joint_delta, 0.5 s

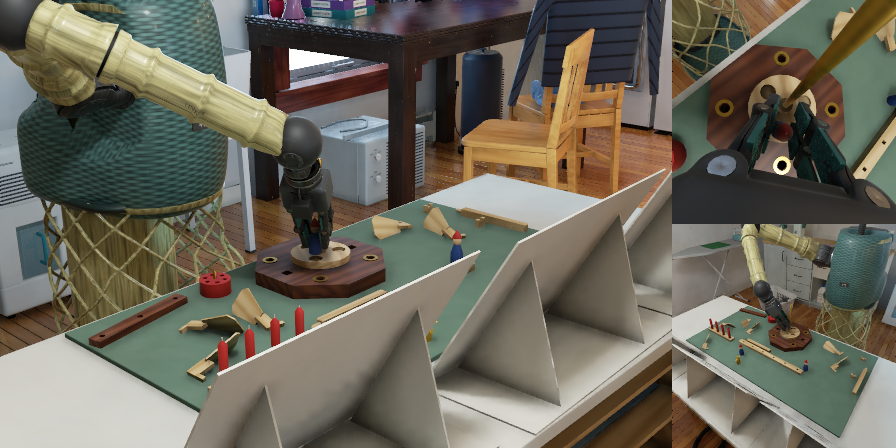R joints 125 43 40 108 -35 -55 -87, 663 -159 100, -24 46 -86, 90 44 -1, 23. Torso joints 570. Base. Camera 1742 -1378 702, -61 72 -34, 77 64 -2

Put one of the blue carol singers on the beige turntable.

R498499500501500503500490 B500500500
